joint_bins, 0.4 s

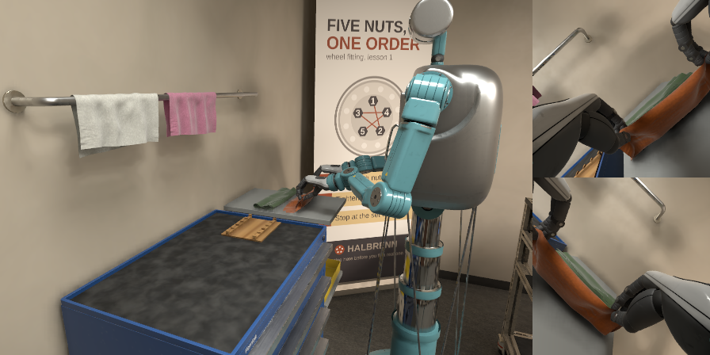R joints 1 28 -38 108 -36 -39 64, 460 -156 1020, 56 6 -83, 82 10 56, 0, tips 15 40 123, 22 53 125, 5 52 125. L joints 11 14 -55 100 -49 -58 73, 451 41 1020, 56 -2 -83, -83 2 -56, 0, tips 15 -44 122, 19 -56 125, 4 -53 124. Torso joints 521. Base. Camera -27 1288 1439, 44 -86 -24, -89 -46 -1

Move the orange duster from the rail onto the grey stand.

107 118 139 121 86 149 151 1 128 128 128 128 128 128 128 128 128 117 128 123 119 95 134 154 0 128 128 128 128 128 128 128 128 128 128 128 128 128
